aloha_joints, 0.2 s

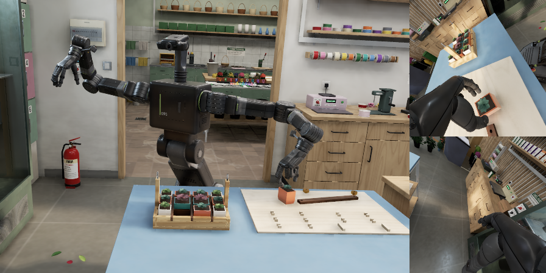R joints 123 87 -70 110 -86 103 -157, 324 -437 410, 0 0 -100, 100 0 0, 96, tips 15 -12 123, 21 106 124, 4 106 125, -13 107 122, -28 104 102. L joints 98 117 -101 83 116 -77 -77, 173 647 101, -10 8 -99, -77 62 13, 53, tips 15 -13 124, 24 -81 126, 6 -81 125, -10 -40 66, -21 -39 59. Torso joints 326. Base. Camera 1631 989 657, -86 -44 -26, -46 88 5
[1.719, 2.050, -1.764, 1.451, 2.027, -1.348, -1.352, 0.55, 0.015, -0.013, 0.124, 0.024, -0.081, 0.126, 0.006, -0.081, 0.125, -0.010, -0.040, 0.066, -0.021, -0.039, 0.059, 2.141, 1.521, -1.230, 1.915, -1.493, 1.802, -2.738, 1.00, 0.015, -0.012, 0.123, 0.021, 0.106, 0.124, 0.004, 0.106, 0.125, -0.013, 0.107, 0.122, -0.028, 0.104, 0.102, 0.326, 0.000, 0.000, 0.000]

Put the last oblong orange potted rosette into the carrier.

[1.734, 2.040, -1.826, 1.429, 2.046, -1.310, -1.386, 0.55, 0.015, -0.013, 0.124, 0.024, -0.080, 0.126, 0.006, -0.081, 0.125, -0.010, -0.040, 0.066, -0.021, -0.039, 0.060, 2.141, 1.521, -1.230, 1.915, -1.493, 1.802, -2.738, 1.00, 0.015, -0.012, 0.123, 0.021, 0.106, 0.124, 0.004, 0.106, 0.125, -0.013, 0.107, 0.122, -0.028, 0.104, 0.102, 0.326, 0.000, 0.000, 0.000]
